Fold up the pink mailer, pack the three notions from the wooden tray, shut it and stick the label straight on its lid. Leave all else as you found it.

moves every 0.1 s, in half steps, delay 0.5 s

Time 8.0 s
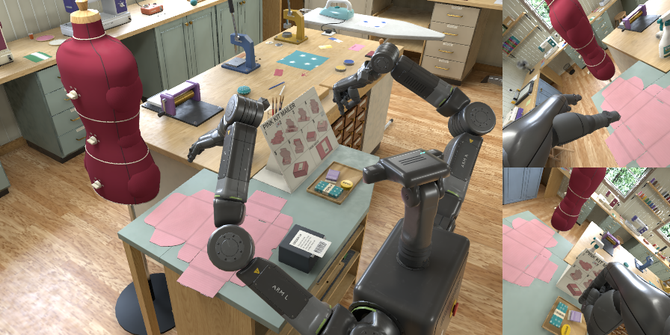C536 R572669559500600500419500559000t521544580i518546624m506543574r490541566l477539560e654657515 L477668483500600500581500441054t580429594i525365607m504355611r484366608l467389597e488670409

Lt483535511i493579519m502601484r506590499l511563507
Lt471543500i497561506m503579454r507585459l515575477
Lt473536493i500533497m503533455r504548450l511550456
Li500511498l507517464
Lt492509497m500500494l503501485
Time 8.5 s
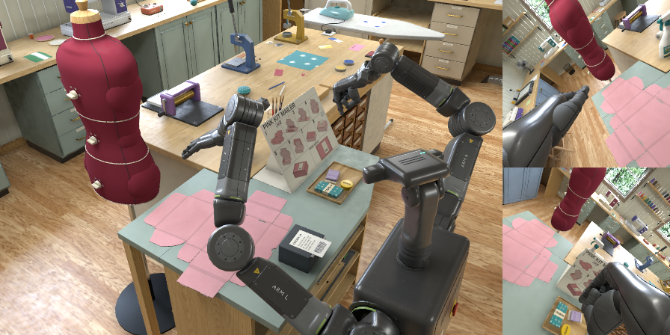C536 R572669559500600500419500559000t521544580i518548625m506543574r490541566l478539560e654657515 L477668483500600500581500441010t556407584i519386620m503378622r483375613l461387596e488670409

Lt496505498m500500498r500500495l501500496
R501500498 Lt497503499i500502499
R506504506502502501500 Li501505499
R515514518504506501500
R523526532506510500500
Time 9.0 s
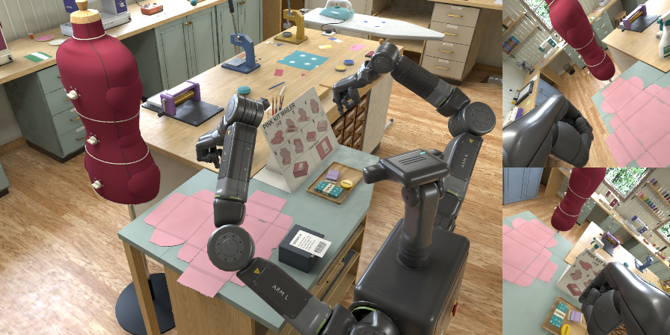C536 R572669559500600500419500559000t521544580i518548625m506543574r490541566l478539560e654657515 L477668483500600500581500441000t524453581i516447626m506456575r490460570l477462562e488670409

R529538542510512502500e526528503
R533550550513514500500e530536505
R533562555515514501500e531546509
R531576556515512501500e532558512
R523586553516508502500e529566515
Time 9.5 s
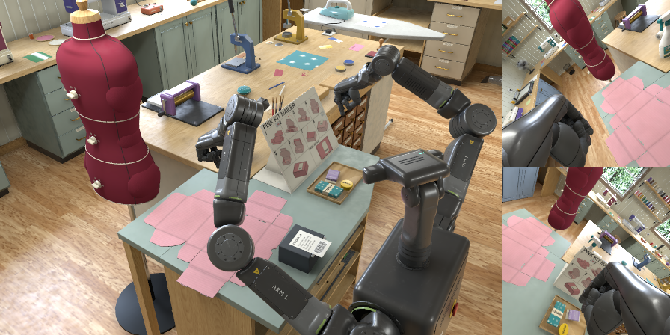C536 R575673563500600502422498562000t521544580i518548625m506543574r490541566l478539560e656660516 L477668483500600500581500441000t521456580i517452625m506456574r490460567l478462560e488670409

R509592546518504502500e524574517
R488596532518500504500
R465600519514494509500e503590527
R440596506508490513500e488596532
R414590490505486517500e471602539
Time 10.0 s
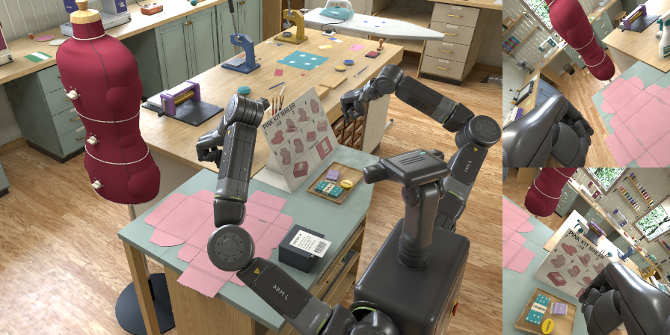C536 R583692579499599515429489570000t521544580i518548625m506543574r490541566l478539560e665674518 L477668483500600500581500441000t521456580i517452624m506456574r490460567l478462560e488670409

R391576473501484520500e453598541
R376558460497482520500e438586537
R370534449497478520500e431568532
R369522438500478517500e426554529
R374508431503478516500e421540525
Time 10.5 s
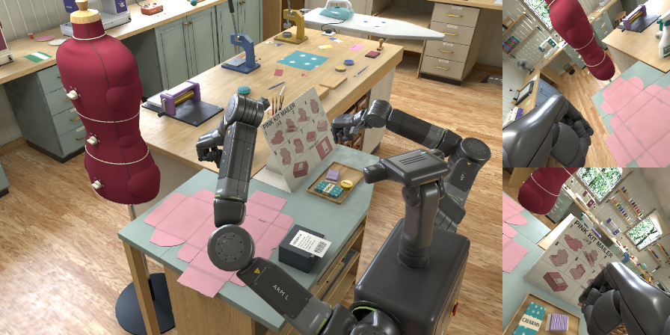C536 R571719584488596525427474563000t521544580i518548625m506543574r490541566l478539560e664699526 L477668483500600500581500441000t521456580i517452624m506456574r490460567l478462560e488670409

R386498427503478514500e425530520
R399490427504478512500e431520515
R415486435505482510500e438510512
R431484443505484508500e446504508
R452488455504488506500e464502504
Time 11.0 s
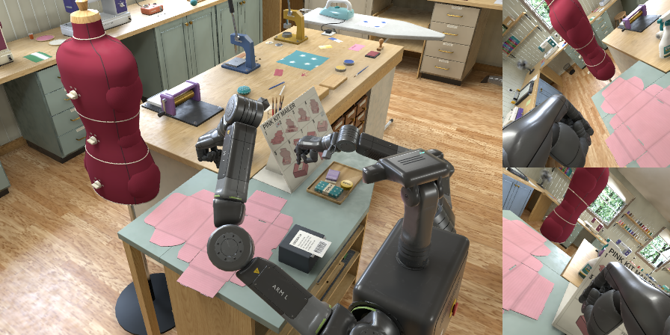C536 R534729570468593519421462549000t521544580i518548625m506543574r490541566l478539560e643717535 L477668483500600500581500441000t521456580i517452624m506456574r490460567l478462560e488670409

R472490471503494503500
R490494486501498503500
hold
hold
hold
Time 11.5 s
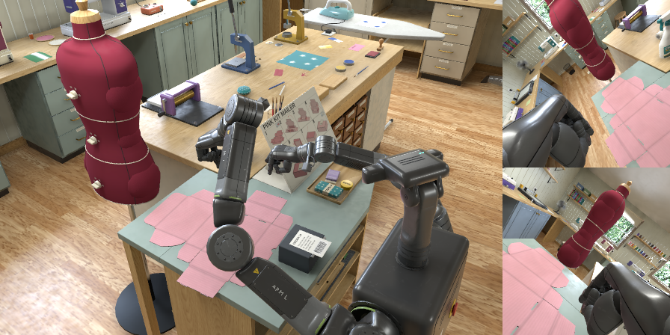C536 R512726554457589517418454534000t521544580i518548625m506543574r490541566l478539560e627720538 L477668483500600500581500441000t521456580i517452624m506456574r490460567l478462560e488670409

hold
hold
R499496496
R499494496
hold
R501496496
